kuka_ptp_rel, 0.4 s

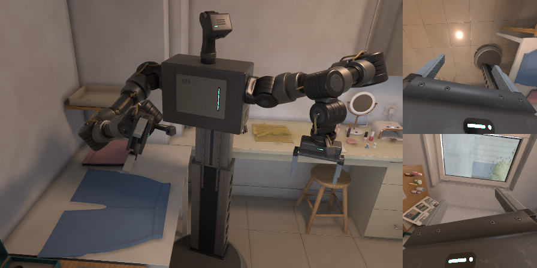R joints 67 12 -58 105 5 -71 -58, 691 9 637, 96 28 -6, -4 33 94, 110. L joints 147 59 -138 112 -84 25 133, 423 471 508, 0 0 -100, 0 -100 0, 110. Torso joints 904. Base. Camera 1311 401 1062, -84 -28 -46, -33 94 3

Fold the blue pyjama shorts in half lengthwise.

R: PTP_REL {A1 -10.93, A2 2.37, A3 12.37, A4 -3.68, A5 9.49, A6 -16.79, A7 27.22}
L: PTP_REL {A1 -0.10, A2 0.01, A3 0.00, A4 0.06, A5 0.09, A6 -0.09, A7 0.09}
SET_torso({t1 0.8})
